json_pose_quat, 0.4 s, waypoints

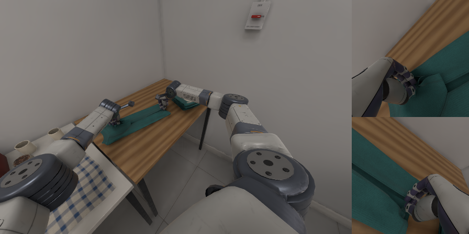R 684 -439 27, 2 0 -100, 100 -3 2, 0, tips 15 44 122, 21 58 125, 4 54 124, -12 52 122, -28 54 109. L 742 -137 31, 9 -1 -100, -99 7 -9, 0, tips 15 -45 121, 21 -58 125, 4 -55 124, -12 -53 122, -28 -56 110. Base. Head -41 40. Camera 114 -56 523, 57 -50 -65, -66 -75 0
{"right": {"position": [0.684, -0.439, 0.027], "rotation": [0.008, 0.718, 0.696, 0.006], "gripper": 0.000, "thumb": [0.015, 0.044, 0.122], "index": [0.021, 0.058, 0.125], "middle": [0.004, 0.054, 0.124], "ring": [-0.012, 0.052, 0.122], "little": [-0.028, 0.054, 0.109]}, "left": {"position": [0.742, -0.137, 0.031], "rotation": [0.031, -0.682, 0.730, -0.034], "gripper": 0.000, "thumb": [0.015, -0.045, 0.121], "index": [0.021, -0.058, 0.125], "middle": [0.004, -0.055, 0.124], "ring": [-0.012, -0.053, 0.122], "little": [-0.028, -0.056, 0.110]}, "base": [0.000, 0.000, 0.000], "head": [-0.722, 0.701]}

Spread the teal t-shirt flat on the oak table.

{"right": {"position": [0.690, -0.438, 0.027], "gripper": 0.019, "thumb": [0.015, 0.028, 0.125], "index": [0.021, 0.064, 0.126], "middle": [0.004, 0.064, 0.125], "ring": [-0.012, 0.063, 0.121], "little": [-0.028, 0.063, 0.109]}, "left": {"position": [0.747, -0.137, 0.030], "rotation": [0.043, -0.681, 0.729, -0.047], "gripper": 0.013, "thumb": [0.015, -0.030, 0.124], "index": [0.021, -0.063, 0.125], "middle": [0.004, -0.064, 0.125], "ring": [-0.012, -0.063, 0.122], "little": [-0.029, -0.064, 0.110]}}
